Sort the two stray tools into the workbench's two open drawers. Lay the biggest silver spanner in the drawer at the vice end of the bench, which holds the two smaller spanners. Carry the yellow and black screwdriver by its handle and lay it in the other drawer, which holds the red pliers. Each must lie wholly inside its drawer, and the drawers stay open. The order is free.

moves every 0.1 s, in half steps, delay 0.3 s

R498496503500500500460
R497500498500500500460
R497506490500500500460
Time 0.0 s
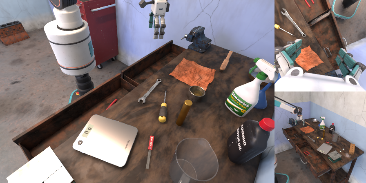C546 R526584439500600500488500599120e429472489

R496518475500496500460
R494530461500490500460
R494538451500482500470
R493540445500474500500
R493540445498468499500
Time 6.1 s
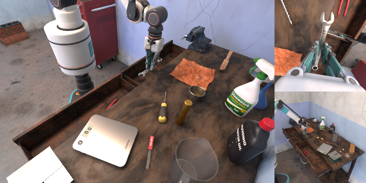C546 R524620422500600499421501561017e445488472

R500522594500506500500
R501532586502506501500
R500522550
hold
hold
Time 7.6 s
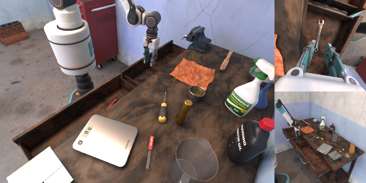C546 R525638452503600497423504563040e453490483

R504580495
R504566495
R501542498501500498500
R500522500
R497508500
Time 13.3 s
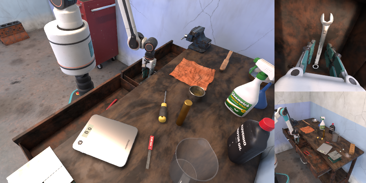C546 R524672458500600500425500566042e472515479

R498392496500498500500
R498394486
R500398473500494500500
R503404460498490499500
R504414441500488497500
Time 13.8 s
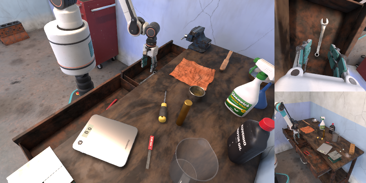C546 R524648458500600500424500566066e461498482

R506428425501486498500
R507446410500484500500
R508462402498484499500
R509478397498486499500
R508490394498486499500
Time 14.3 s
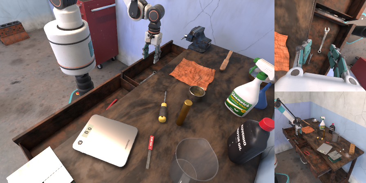C546 R526623442500600501418499557066e447486480

R508496394498484499500
R507498396497484500500
R507500396497484500500
R507500396498484499500
R507500396498486499500
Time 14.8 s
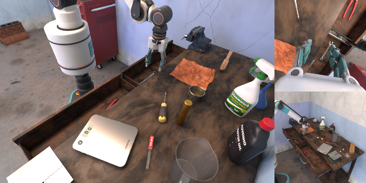C546 R529619415500600501411500545066e448491470

R507500396497486498500
R507500396497484498500
R507500396498486499500
R509504397498488499500
R508508399498490499500
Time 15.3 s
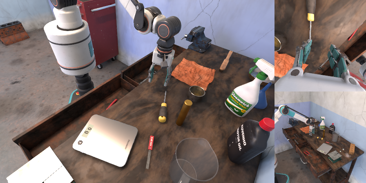C546 R531619386500600500405500531066e450504456

R507518413
R506526432498498499500
R503524460
R500518480
R499508494
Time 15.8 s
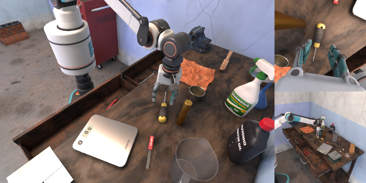C546 R534622358500600500402500522066e453527442

hold
R498498503
hold
R499498502
R499506502
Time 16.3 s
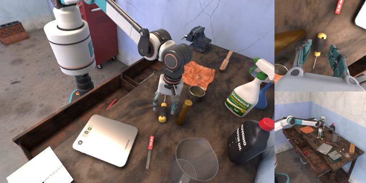C546 R534627351500600500402500521066e454536438

R499518502498502499500
R500532500
R500540500497504500500
R499534502
R498520503
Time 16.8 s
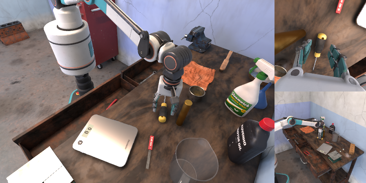C546 R535630351500600499402501522066e454537438

hold
hold
R499496502500500500460
R499496502500500500460
R499496502500500500460
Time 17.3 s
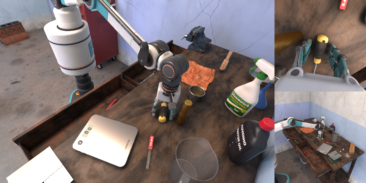C546 R535638351500600498403501523066e455541437

R497496500501500498460
R497496500501500498460
R497496500500500500490
R498496503500500500490
R498496503498500499490
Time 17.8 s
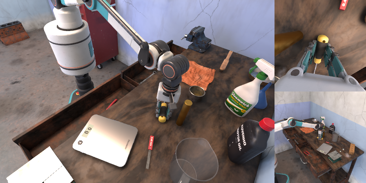C546 R535638351500600499403501523033e455542437

hold
hold
hold
hold
hold
